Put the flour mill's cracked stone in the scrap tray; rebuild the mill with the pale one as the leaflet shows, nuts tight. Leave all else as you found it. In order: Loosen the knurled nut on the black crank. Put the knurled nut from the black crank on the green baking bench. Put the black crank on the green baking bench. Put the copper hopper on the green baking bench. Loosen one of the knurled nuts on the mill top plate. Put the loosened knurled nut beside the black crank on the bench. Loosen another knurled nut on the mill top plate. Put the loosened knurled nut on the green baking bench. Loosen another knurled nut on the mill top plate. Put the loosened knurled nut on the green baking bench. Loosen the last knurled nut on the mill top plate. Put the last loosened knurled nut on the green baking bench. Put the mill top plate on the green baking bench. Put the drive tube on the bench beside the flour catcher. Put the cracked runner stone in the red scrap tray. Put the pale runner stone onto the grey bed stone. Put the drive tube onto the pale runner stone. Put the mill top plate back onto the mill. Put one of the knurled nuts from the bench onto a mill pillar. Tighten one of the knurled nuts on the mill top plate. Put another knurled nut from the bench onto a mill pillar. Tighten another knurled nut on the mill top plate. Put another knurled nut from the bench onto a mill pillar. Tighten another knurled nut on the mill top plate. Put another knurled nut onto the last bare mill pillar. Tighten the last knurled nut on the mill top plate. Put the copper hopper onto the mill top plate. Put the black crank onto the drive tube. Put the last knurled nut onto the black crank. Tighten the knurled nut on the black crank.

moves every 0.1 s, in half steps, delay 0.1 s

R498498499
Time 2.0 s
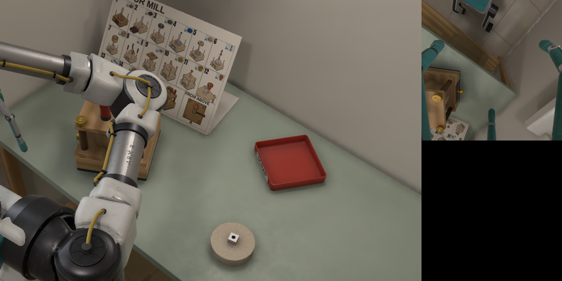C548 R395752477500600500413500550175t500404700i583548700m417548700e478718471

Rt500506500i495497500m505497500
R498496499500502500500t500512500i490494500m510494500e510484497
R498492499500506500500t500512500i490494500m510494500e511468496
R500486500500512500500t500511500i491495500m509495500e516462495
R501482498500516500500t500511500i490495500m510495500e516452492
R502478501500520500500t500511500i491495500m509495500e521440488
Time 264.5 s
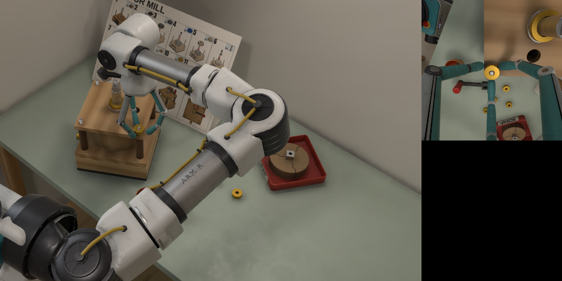C548 R476775504500600500551500586031t500478699i519511699m481511700e536694435

R497498500500352500500i501501501e508528503
R496498499500350500500
R497498498501350498500e506524502
R496498499501350498500m502502500
R494498501500350500500i501499500m504505500
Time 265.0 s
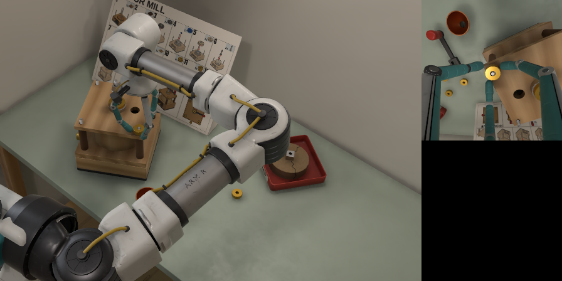C548 R476775504500600500445500584035t500477699i520512700m476506699e538700436

R496500499498350499500m501501500e505528504
R497500500500350500500
R497498500501350498500e503522502
R497498500501350498500i499500500
R498498499501352498500e504520501
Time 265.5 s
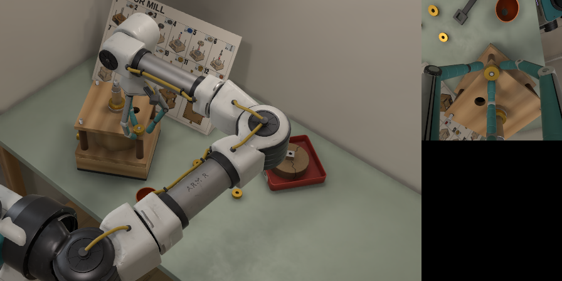C548 R475775504499600500401499487033t500477699i521511700m480511699e538706437

R497498498500352500500
R497498498500350500500e500516503
R498500499500358500500t500502500i497498500m502499500
R497498500500398500500t500505500i495497500m504498500
R497500500500452500500m504498500
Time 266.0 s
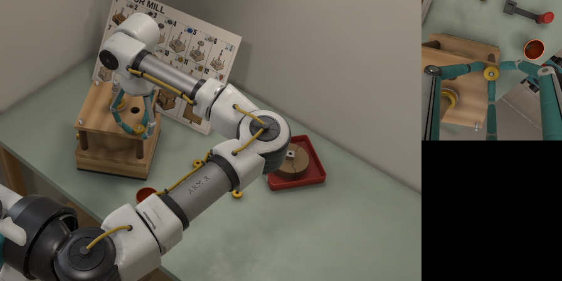C548 R476775504500600500468500405032t500477699i519511700m480511699e539709438

R498498499501526498500t500504500i496498500m504498500
R497498498501584498500t500503499i495497498m505498498e500488497
R498500499500620500500t500510496i486491494m513492495
R497500500500634500500t500517494i476489490m521485491
R496498499500636500500t500518494i472492489m522483490e500484497
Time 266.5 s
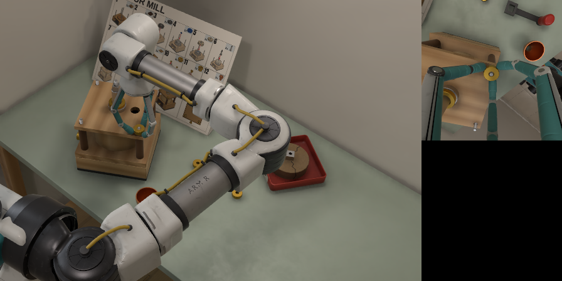C548 R476775504500600500452500412024t500482699i517505699m485511699e539709437

R496498499500638500500i470498490m522482490
R496498499500638500500i472500491m521481490
R496498499500638500500i472500491m521481490e498478496
R494498501500638500500i471500490m521480490
R496498502500638500500i471501490
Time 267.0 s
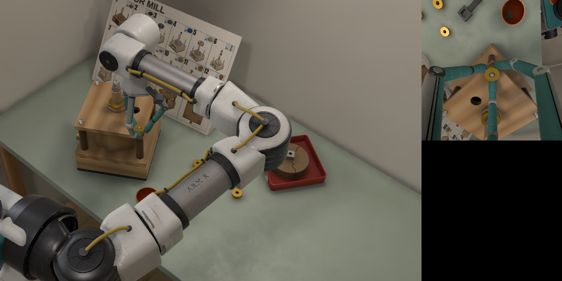C548 R476775504500600500400500496021t500484698i516503698m484511699e538705437

R496498502500638500500e498480496
R498498503500636500500
R499498504500636500500
R499498504500638500500e495476496
R502498504500638500500t500515495i472500491m524484490
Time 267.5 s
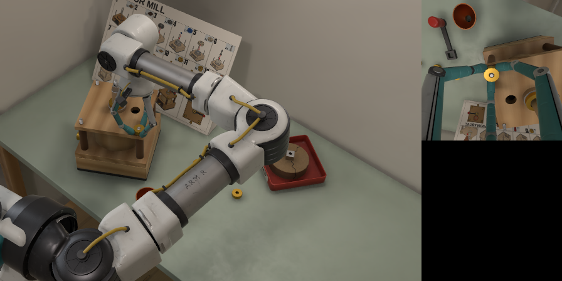C548 R475775503500600500444500583021t500484698i514506698m482508699e537700436

R502498504500638500500
R503498502500638500500
R503500502500638500500e494474495
R504498501498638499500t500514495m526486489
R506498499498638499500
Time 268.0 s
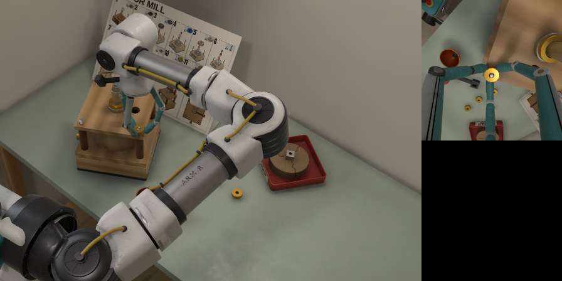C548 R475775504500600500543500590021t500485698i513508699m481507699e536695436

R504498498500638500500i473497490m527488489e492470494
R505498496500632500500
R504498495500592500500
R504498495498550499500t500513496i471502490m524481489
Rm521477489
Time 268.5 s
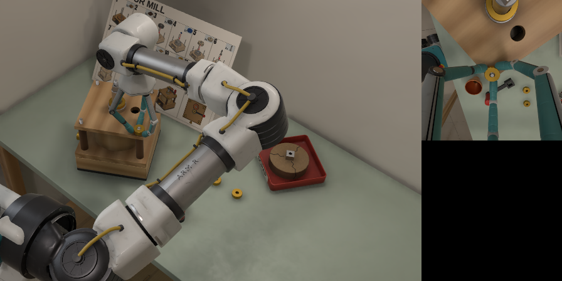C548 R475775504500600500598500518022t500485698i516504699m485514699e534689435

R502498497
Rt500514495m519475489
R502498497500500500500m519474489
R498498499
Ri471505491m518473489
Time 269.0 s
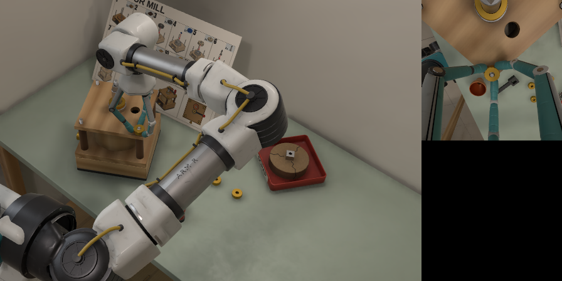C548 R475775504500600500599500510022t500484698i515503698m486514699e534688435

hold
Rt500515495m518471489
R498498499500500500500
Rm517470488
hold
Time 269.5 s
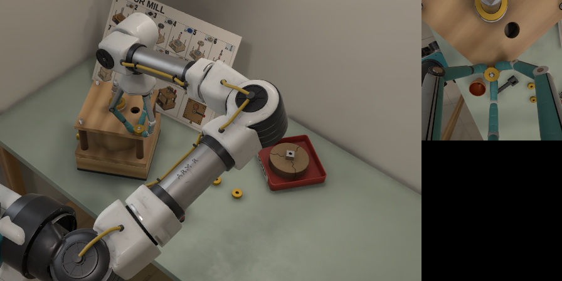C548 R475775505500600500599500511022t500483698i513508699m485513699e534688435

Rt500517494i478494492
Rt500518494i501484499m518475489
Rt500521493i512485504m519499495
Rt500518494i501480498m516509499
hold
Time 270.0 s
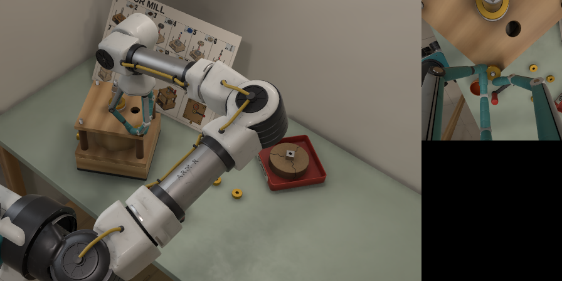C548 R475775504500600500599500510019t500485698i489515692m493487692e534688435

Rt500515495i499487498m509503499
Rt500506498i509493502m499509502
Rt500495501i521500506m487516506
Rt500491501i527503507m482519507
Rt500491502i531503508m481521508
Rt500496501i526500505m490516504
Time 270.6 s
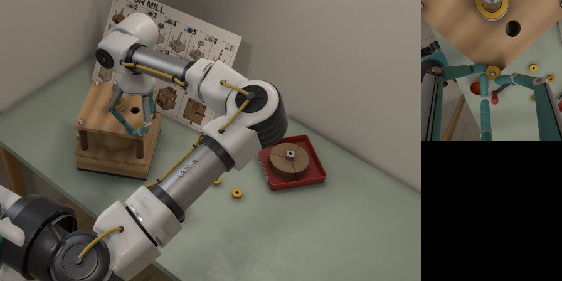C548 R475775504500600500599500510025t500480699i499519696m482497697e534688435

Ri512497502m502509501
Rt500502499i504492500m507503499
R496500499t500510497i488487496m516494495
Rt500517495i477485492m522487492
R497486498t500512496i483491494m516490494
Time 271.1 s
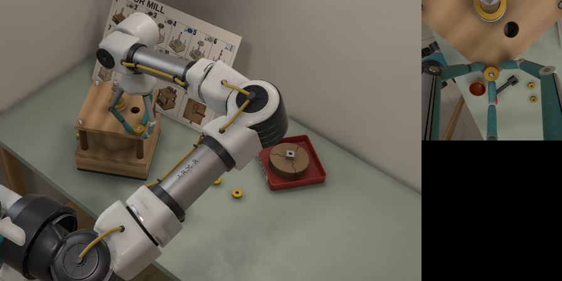C548 R475775505500600500599500510029t500480698i519510699m482511699e534688435

R500462497500498500500t500502499i495498498m506495498
R514438498500480500500t500494501i505504501m497501501
R535416504501446498500t500491502i508506502m493503502
R568438509500414500500
R604480521500390500500e540534470
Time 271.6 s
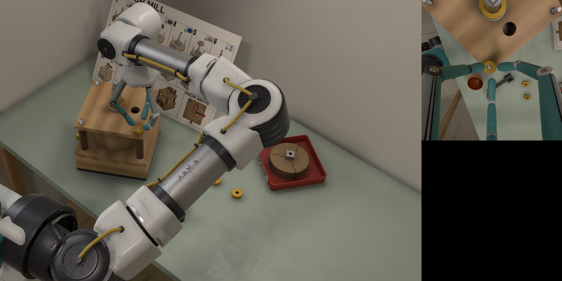C548 R478767504500600500597500522031t500477699i518510698m482511699e535686433

R628524526498378499500i501501500
R637552528500372500500
R635568526501370498500
R632574524501370498500e536572479
R628580523501370498500e526564485
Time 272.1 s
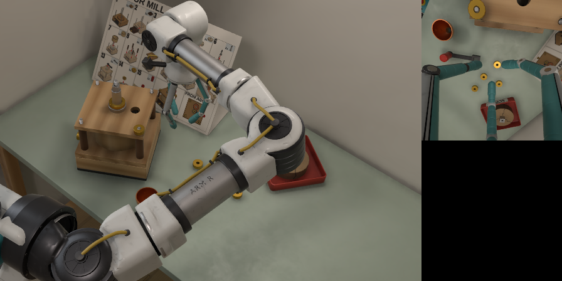C548 R504770510499600500544501590040t500474700i523513699m477513700e544698427

R620588523501372498500e520564490
R604596521501376498500e513566500
R585602516502384497500e510566500
R563600512502396497500e505560504
R541594508502410497500e502554504
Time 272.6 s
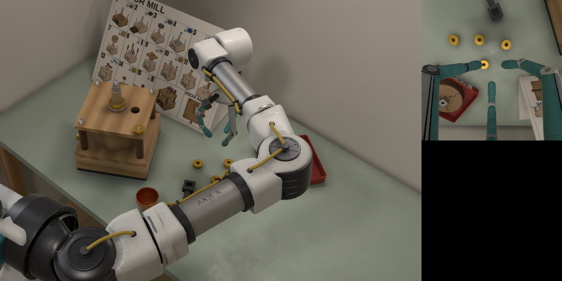C548 R529790515499600499454500589040t500474700i523513699m477513700e548712425

R524578505501428498500e499544504
R509562502501444498500e499534504
R503542500501462498500
hold
hold
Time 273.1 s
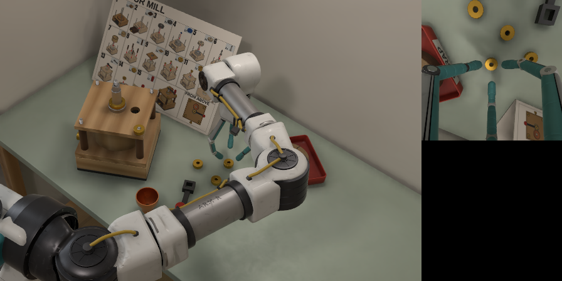C548 R535807516500600500416500554040t500474700i523513699m477513700e548720425

R497498498500498500500
hold
hold
R498518499
R500538497
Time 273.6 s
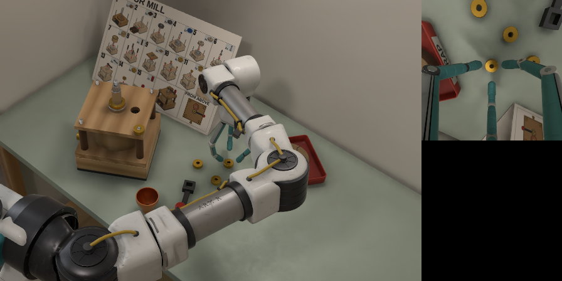C548 R535808516500600500414500551040t500474700i523513699m477513700e548721425

R498548496
R498542499t500503500i498499500m503498500
R498524499t500505500i493496500m505497500
R498510499t500505500i496497500m505497500
Rt500505500i496497500m505497500
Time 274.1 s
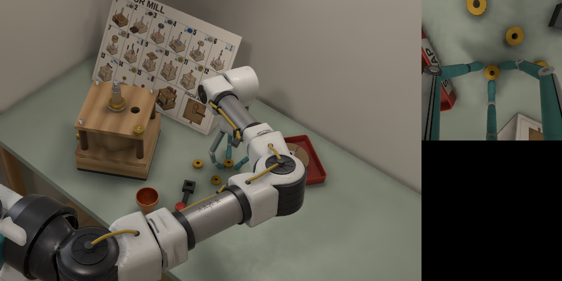C548 R535817516500600500414500551031t500478700i519511700m481511700e548725426

R497500498t500505500i496498500m504497500
Rt500504499i494497498m506497498
Rt500508497i488494496m512493496
Rt500512495i483490493m518490493
Rt500512496
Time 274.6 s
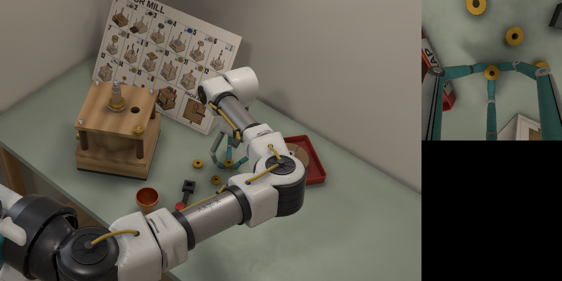C548 R535817515500600500414500551023t500483699i516509699m484509699e548726426

hold
R498494499500498500500
R498480499500492500500m517491494
R498458499500482500500
R497426500501470498500
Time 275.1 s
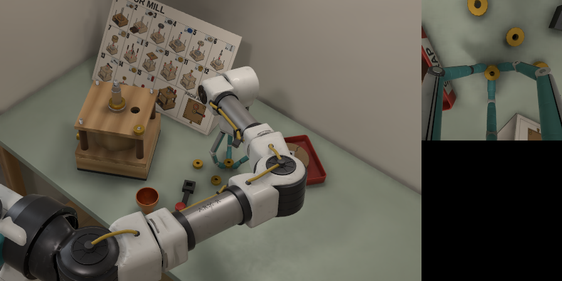C548 R536816515500600500412500548022t500483698i515509699m484509699e548725426

R494402501500458500500e501454496
R489376502500446500500e498440499
R479360504500436500500e492436507
R462354511500430500500e486438512
R441356516500428500500e476438525
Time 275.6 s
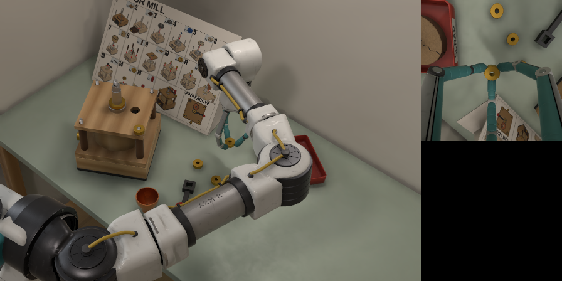C548 R534792516500600500401500514022t500483698i515509699m484509699e549715424

R418370523498428499500
R398384529498428499500
R380402533498430499500
R370418537500430500500e442464561
R363428540500430500500e434468565
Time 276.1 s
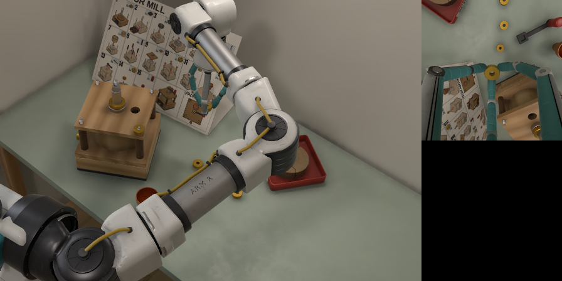C548 R514767522500600500408500461022t500483698i515509699m484509699e541703432

R360432540500428500500e426472569
R358434539500428500500e417472570
R358434539500428500500e411470566
R360436540502428501500
R358436539502430501500
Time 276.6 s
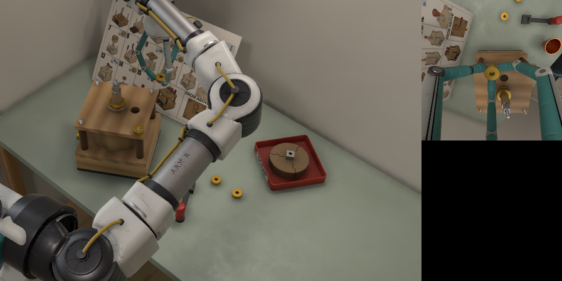C548 R485753531500600500442500419022t500483698i515509699m484509699e525696447

R358442539500430500500t500510497i484489494
R357450540500430500500e375480556
R358480539500428500500
R367516538502430501500
R398558529502434501500
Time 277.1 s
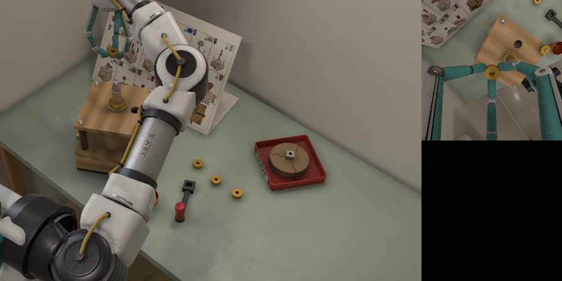C548 R454743540500600499492499400022t500483698i516508699m485509699e500691460

R431586518502440501500e461550528
R464594508503450500500
R483586502503458500500
R494568498502468501500
R498550499500476500500
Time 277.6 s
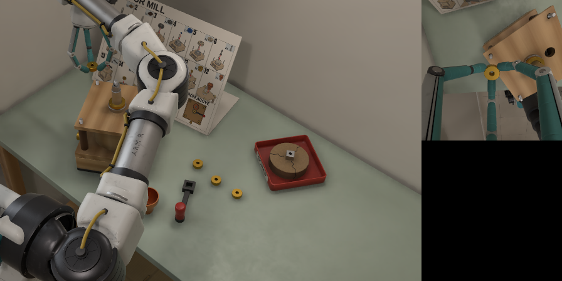C548 R442761544500600500531500405022t500483698i516508699m485509699e491701466

R498528499
hold
hold
hold
R500498497
hold
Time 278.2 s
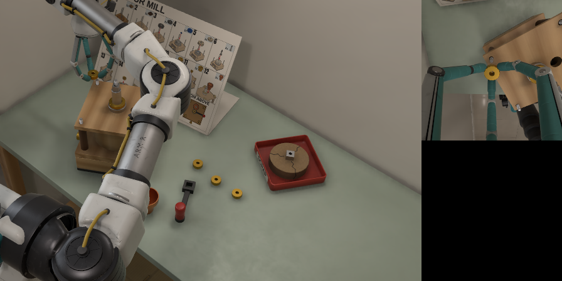C548 R443766544500600500539500408022t500483698i516508699m485509699e492705467

R498500499500496500500
R500502503500488500500
R501506506500482500500
R502508507500480500500
R504508505500480500500
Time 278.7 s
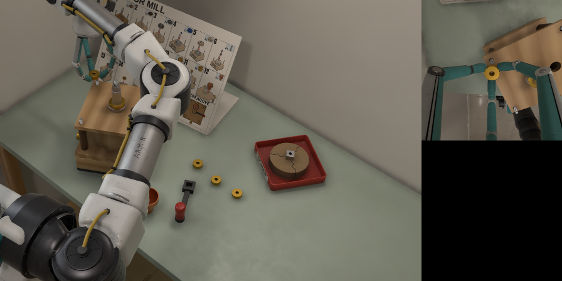C548 R443767544500600500545500411022t500483698i516508699m485509699e492706467

R504508505500480500500
R504508505500478500500
R502508507500480500500
R501508506i483491494e496504499
R499510502501494498500e497502500
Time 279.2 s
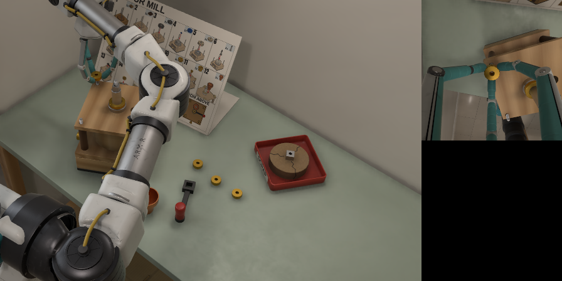C548 R444769546500600499558500419022t500483698i516508699m485509699e491708467

R498510499
R498510499
R498510499
R498510499
R497510498
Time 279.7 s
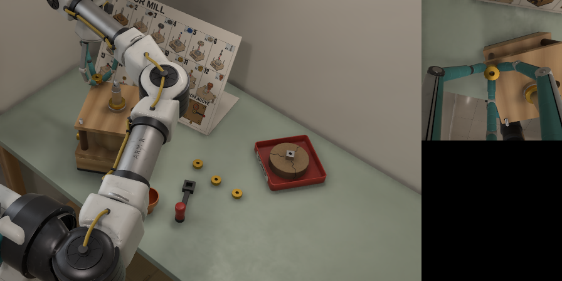C548 R444772546500600500560500420022t500483698i515509699m485509699e491708467

R498510499
R498510499
R500510497
hold
R498506499
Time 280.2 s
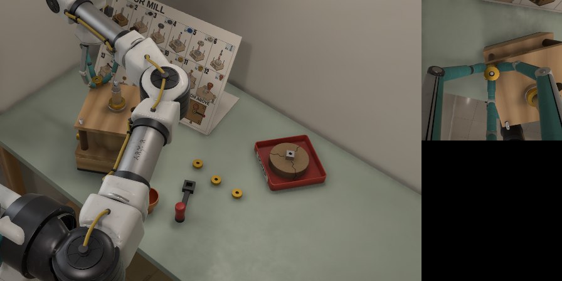C548 R444774546500600500560500420022t500483698i515509699m484508699e492709467

R498498499
hold
hold
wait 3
R498500499500546500500
R498500499500592500500i484490493
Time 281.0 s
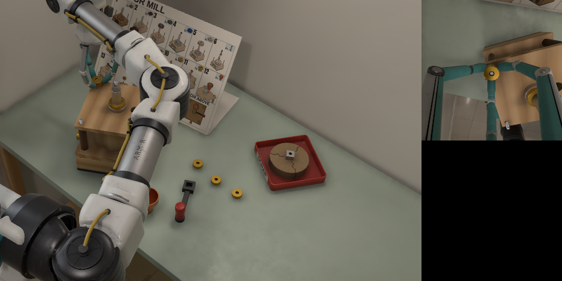C548 R444774546500600500559500419022t500483698i515508699m484508699e492710467

R498500499500628500500e498496499
R498500499500638500500
R498500499500640500500e500492497
R498500499500640500500
R498500499500640500500e496488499
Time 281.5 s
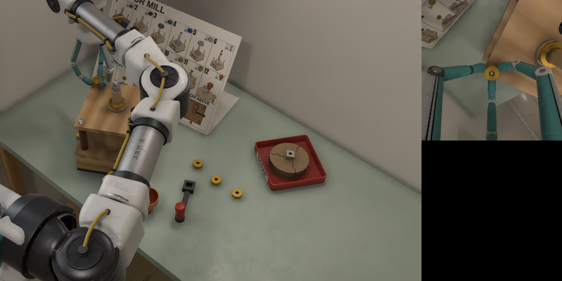C548 R444774546500600500469500405022t500483698i516508698m485509699e492709467

R498500499500640500500
R498500499500640500500
R498500499500640500500e494490501
R498500499500640500500
R498500499500640500500i483491494m516489493
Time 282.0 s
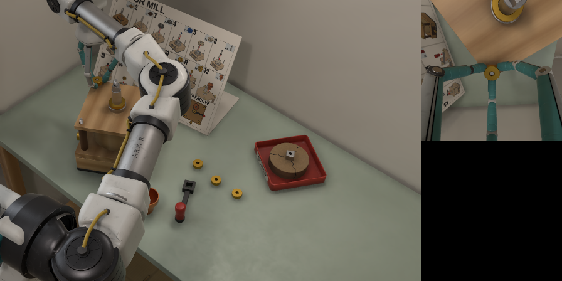C548 R444774546500600500402500479022t500483698i516508698m485509699e492706467

R498500499500640500500e496490499
R498500499500640500500
R498500499500640500500
R498500499500640500500e493488500
R498500499500640500500i482492494m515490494
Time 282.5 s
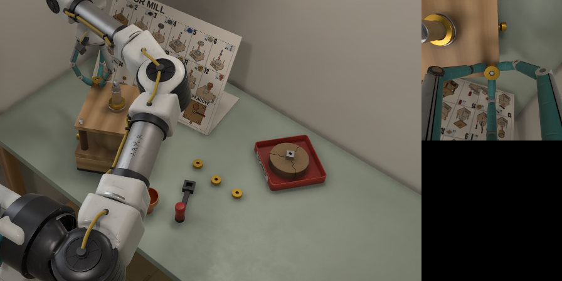C548 R444774546500600500433500574022t500483698i516508699m485509699e492703466

R498500499500640500500e491484498
R498500499500640500500
R498500499500640500500e488482499
R498500499500640500500
R498500499500640500500e491480496
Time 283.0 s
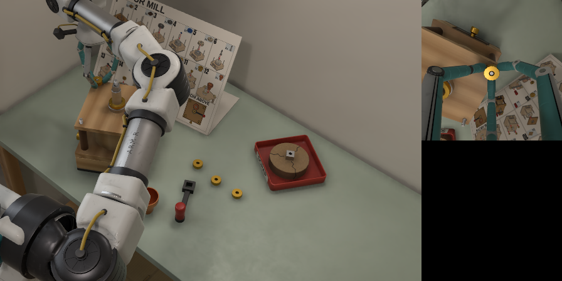C548 R444774546500600500531500595022t500482698i516508699m485508699e490700466

R498500499500640500500
R498500499500640500500e486482499
R498500499500640500500
R498500499500640500500e487478498
R498500499500640500500
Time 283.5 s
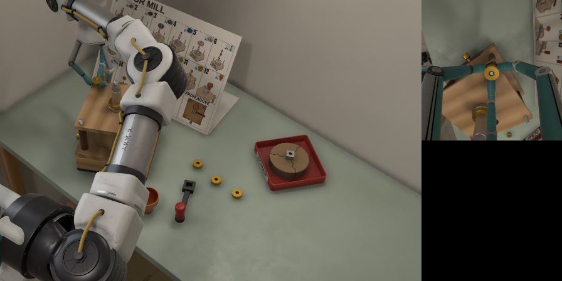C548 R444774546500600500598500521022t500482699i515508698m485508699e488695465

R497500498500632500500e481474496
R497500498501594498500
R498500499
hold
hold
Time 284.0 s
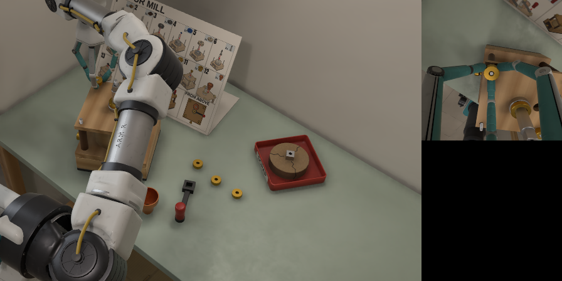C548 R444774546500600500587500451022t500482699i515508698m485508699e485690464

R498500499500500500500
hold
R498498499
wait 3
R498498499500500500500
Ri484491494
hold
hold
R498500499t500508498i489493496m511494496
R498502499500494500500t500502499i497498499m503498499
R498502499500452500500t500499500i501500500m499500500
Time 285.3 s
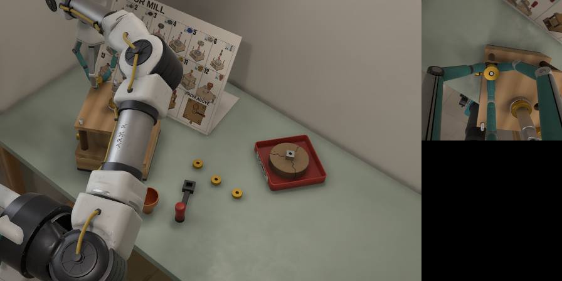C548 R444774546500600500587500450022t500482699i515508699m484508699e485690464

R498500499500404500500t500499500i501501500m499501500e511524508
R498500499500368500500t500498500i502501500m499501500
R498498499500356500500t500498500i502501500m499502500e514530505
R498498496500352500500t500498500m499502500
R497498498500350500500i502501500m498502500e506524505
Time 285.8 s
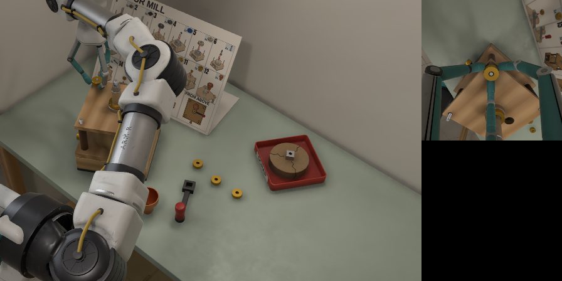C548 R444775546500600500599500515028t500479699i518510699m482509699e488694465

R498498499500350500500t500498500i502501500
R498498499500350500500i502502500m498501500
R498498499500352500500t500499501i501501501e508528503
R500500497500352500500t500499501
R498498499500350500500m500501500e502522504
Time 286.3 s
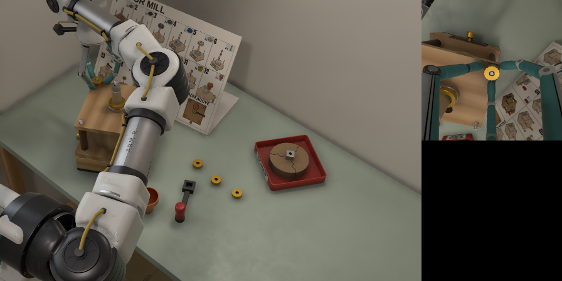C548 R444775546500600500530500595034t500476699i520512699m479511699e490699466

R497498498500350500500
R498498499500350500500e499518504
R498498499500350500500
R500498497501350498500e500514503
R497498498500352500500
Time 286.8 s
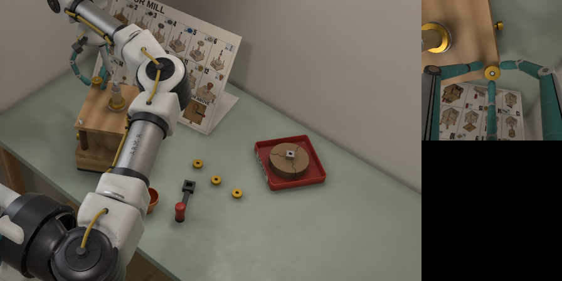C548 R445775546500600500427500568035t500476700i520512700m479512699e491703466

R498498499500352500500
R497498498500350500500e498516503
R497498498500350500500
R498498499501350498500
R498498499500350500500e497510500
